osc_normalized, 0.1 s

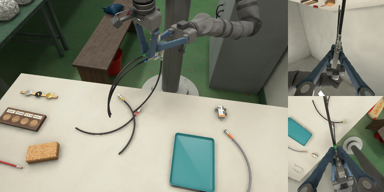R 666 -80 279, -4 3 -100, -65 -76 0, 10. L 631 -54 285, 76 -64 13, 63 77 13, 16. Camera 1228 13 753, -61 -13 -78, -16 99 -4

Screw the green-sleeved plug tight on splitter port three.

[0.000, 0.000, 0.000, 0.000, 0.000, 0.000, 0.88, -0.011, -0.015, -0.014, 0.230, -0.189, 0.046, 1.00]
